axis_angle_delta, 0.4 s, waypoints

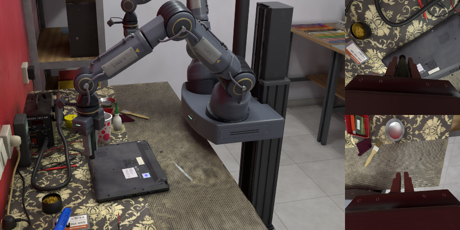R 341 -377 233, 0 0 -100, 0 -100 0, 8. L 567 303 129, 0 0 -100, -56 -83 0, 26. Base. Camera 588 1452 747, -22 -89 -41, -97 23 1

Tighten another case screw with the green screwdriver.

right position: 0.0 0.0 0.0; gripper: 0.9
left position: 0.1 0.2 0.1; rotation: 0.00 0.00 1.00 52.2; gripper: 0.0
base: 0.0 0.0 0.0
